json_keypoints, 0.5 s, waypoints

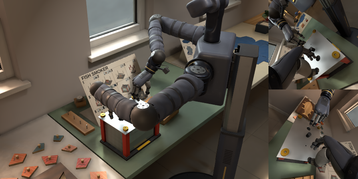R 353 82 216, -1 -1 -100, 66 75 -2, 35, tips 15 22 125, 24 72 126, 6 72 125, -10 40 66, -21 39 60. L 419 262 212, 19 -10 -98, 46 89 0, 36, tips 15 -22 124, 24 -72 125, 7 -72 125, -10 -40 66, -22 -39 60. Base. Camera -74 1307 1062, 30 -79 -53, -94 -35 -1
{"right": {"points": [353.6, 83.6, 335.7, 334.6, 61.3, 216.1, 370.7, 102.8, 215.3], "thumb": [14.6, 21.8, 124.7], "index": [23.6, 72.2, 125.8], "middle": [6.3, 71.6, 125.2], "ring": [-9.9, 40.4, 66.0], "little": [-21.1, 38.8, 59.9]}, "left": {"points": [396.8, 274.0, 329.3, 431.9, 287.2, 212.0, 406.3, 237.7, 212.0], "thumb": [15.0, -21.6, 124.5], "index": [23.6, -72.3, 125.4], "middle": [6.5, -72.3, 125.3], "ring": [-10.2, -40.1, 65.7], "little": [-21.6, -38.7, 59.7]}, "base": [0.0, 0.0, 0.000]}

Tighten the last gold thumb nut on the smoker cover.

{"right": {"points": [281.3, 102.6, 344.3, 275.5, 74.9, 224.5, 286.7, 128.7, 224.1], "thumb": [14.7, 21.7, 124.7], "index": [23.6, 72.2, 125.9], "middle": [6.3, 71.7, 125.2], "ring": [-9.9, 40.5, 65.2], "little": [-20.9, 38.7, 59.9]}, "left": {"points": [368.2, 263.3, 352.1, 378.8, 291.9, 232.7, 384.8, 236.3, 233.0], "thumb": [15.3, -21.9, 124.5], "index": [23.6, -72.4, 125.4], "ring": [-10.3, -40.2, 65.0], "little": [-21.3, -38.7, 59.8]}}
